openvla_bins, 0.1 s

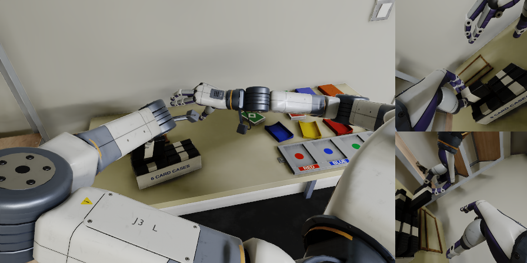R -31 -72 850, -63 27 73, -76 -43 -49, 96, tips 15 -12 123, 23 102 126, 6 106 125, -10 40 66, -21 39 59. L -155 26 779, -20 67 71, 37 73 -58, 17, tips 15 -31 124, 24 -63 125, 6 -63 125, -10 -42 56, -22 -42 51. Base. Camera 671, -3 -78 -63

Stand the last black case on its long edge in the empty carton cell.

128 128 128 128 128 128 255 128 128 128 128 128 128 128 128 128 128 128 128 128 128 128 128 130 130 128 128 128 5 128 128 128 128 128 128 128 128 128 128 128 128 128 128 128 128 128 128
